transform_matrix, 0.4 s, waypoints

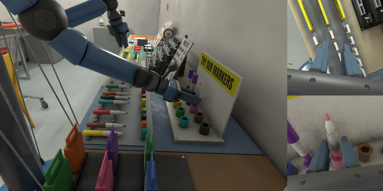R 661 -18 68, 95 -8 -29, -9 -100 0, 27. L 347 380 173, 22 38 -90, 87 -50 0, 27. Base. Camera 453 -543 346, 2 88 -47, 100 0 5
right matrix: 0.291 -0.086 0.953 0.661 -0.021 -0.996 -0.084 -0.018 0.956 0.004 -0.292 0.068; gripper: 0.027
left matrix: 0.450 0.866 0.220 0.347 0.778 -0.500 0.380 0.380 0.439 0.001 -0.899 0.173; gripper: 0.027
base: 0.000 0.000 0.000

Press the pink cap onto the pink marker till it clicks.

right matrix: 0.294 -0.085 0.952 0.632 -0.028 -0.996 -0.080 -0.015 0.956 -0.003 -0.295 0.076
left matrix: 0.450 0.866 0.220 0.347 0.778 -0.501 0.380 0.380 0.439 0.001 -0.899 0.173
